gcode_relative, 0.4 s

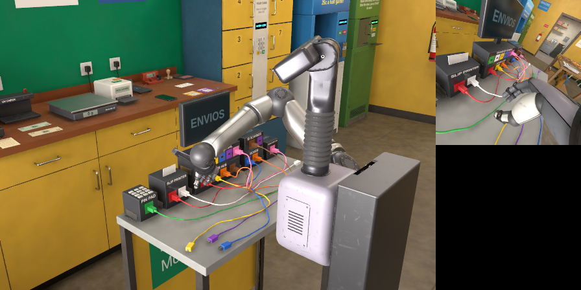R 475 -32 1001, 42 4 -91, 14 -99 2, 27, tips 12 19 105, 20 59 105, 5 59 105, -9 34 56. Base. Camera -419 845 1617, 63 -68 -36, -74 -68 -1

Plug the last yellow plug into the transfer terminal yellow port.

G91 G1 X-10.2 Y16.9 Z-13.2 A-0.2 B0.9 C15.3 S26.9
M100 (base) -0.2 -0.3 0.0
